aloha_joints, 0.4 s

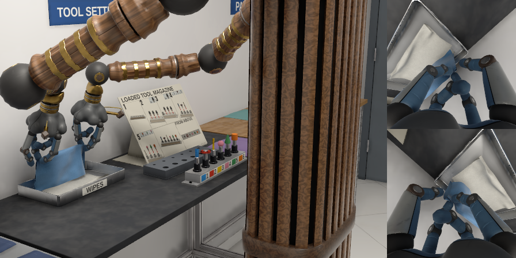R joints 37 58 -91 88 44 -77 -37, 782 -136 123, 30 0 -95, 0 100 0, 0, tips 0 -39 179, 14 0 179, 0 -26 113, -6 0 176. L joints 29 60 -92 85 44 -76 -31, 780 64 125, 31 -1 -95, 1 100 0, 0, tips 0 40 179, 9 0 177, 0 26 113, -11 0 178. Torso joints 545. Base. Camera -569 1227 648, 52 -82 -24, -84 -54 0
[0.512, 1.040, -1.598, 1.490, 0.773, -1.333, -0.538, 0.00, 0.000, 0.040, 0.179, 0.009, 0.000, 0.177, 0.000, 0.026, 0.113, -0.011, 0.000, 0.178, 0.649, 1.007, -1.588, 1.531, 0.760, -1.340, -0.640, 0.00, 0.000, -0.039, 0.179, 0.014, 0.000, 0.179, 0.000, -0.026, 0.113, -0.006, 0.000, 0.176, 0.545, 0.000, 0.000, 0.000]

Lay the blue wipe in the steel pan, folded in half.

[0.495, 1.023, -1.590, 1.444, 0.835, -1.356, -0.576, 0.00, 0.000, 0.040, 0.179, 0.001, 0.000, 0.172, 0.000, 0.026, 0.113, -0.001, 0.000, 0.172, 0.630, 0.992, -1.586, 1.486, 0.814, -1.368, -0.670, 0.00, 0.000, -0.040, 0.179, 0.003, 0.000, 0.173, 0.000, -0.026, 0.113, -0.001, 0.000, 0.172, 0.545, 0.000, 0.000, 0.000]
